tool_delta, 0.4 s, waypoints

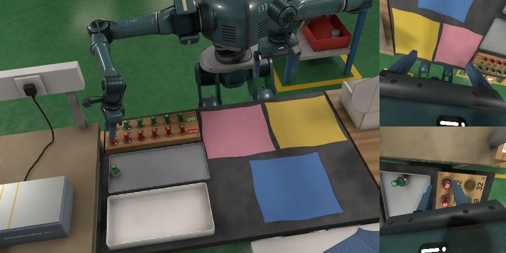R -366 1006 971, -25 96 -11, -42 0 91, 40. L 215 782 985, 0 100 0, -99 0 -15, 110. Base. Camera 1097, -5 72 70, 100 7 0

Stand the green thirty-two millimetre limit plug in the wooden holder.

R527373513500502500500 L500500500 B500500500
